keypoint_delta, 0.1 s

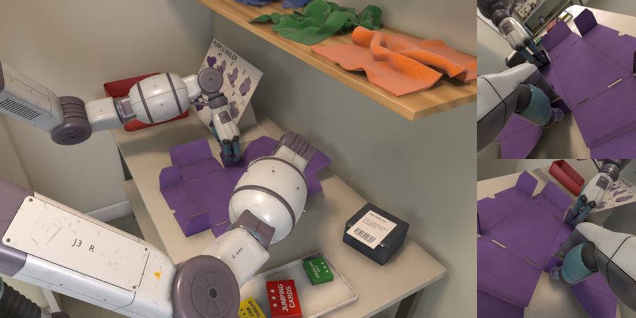R 65 732 849, 6 100 3, -46 0 89, 0, tips 22 49 153, 30 66 155, 6 67 154. L -39 730 1049, 10 99 6, -47 -1 88, 0, tips 22 -48 153, 31 -65 155, 6 -66 153. Base. Camera 779, -1 58 82, 100 1 0

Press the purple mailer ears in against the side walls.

R472503484542493523542493522t503528488i499481492m501492495 L470505486543490520543490520t503472488i498520490m500507496 B500500500
